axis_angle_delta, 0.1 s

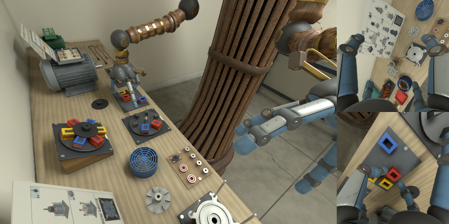R 538 -254 55, 1 0 -100, 98 -19 1, 47, tips 0 -33 179, 146 0 157, 0 33 178, -146 0 157. L 633 455 356, 61 -17 -77, -50 -84 -20, 195, tips 0 110 179, 110 0 179, 0 -110 179, -110 0 179. Base. Camera 877 418 590, -53 -52 -67, -75 66 8

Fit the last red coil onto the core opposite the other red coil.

right position: 0.3 0.0 -0.8; rotation: -0.07 0.12 -0.99 0.5; gripper: 4.7; thumb: 0.0 0.1 0.0; index: 0.0 0.0 0.0; middle: 0.0 0.0 0.0; ring: 0.0 0.0 0.0
left position: 0.0 0.0 0.0
base: 0.0 0.0 0.0
